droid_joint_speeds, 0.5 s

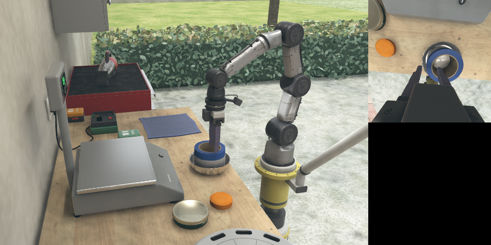R joints -9 -11 20 112 0 59 9, 280 46 118, 0 0 -100, 0 -100 0, 40. Camera 626 1058 659, -21 -89 -39, -97 23 0

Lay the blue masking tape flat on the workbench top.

[0.00, 0.03, 0.11, 0.08, 0.00, -0.23, 0.00, 0.50]
